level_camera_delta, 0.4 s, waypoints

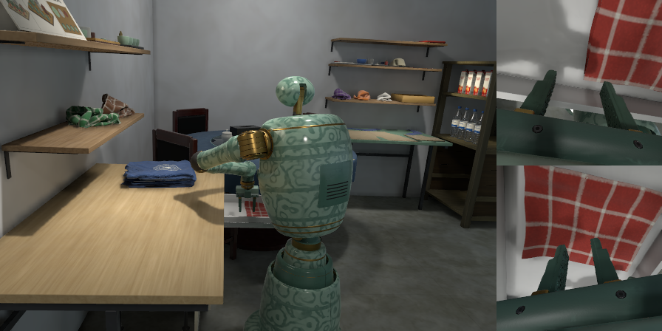R 121 665 1927, -2 100 -1, 54 0 -84, 30. L 29 713 1793, 3 100 1, 100 -3 5, 57. Base. Camera 1397, 1 26 97, 100 -5 0

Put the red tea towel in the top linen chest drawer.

R500499501500500500500 L508479519500500492493 B500500500
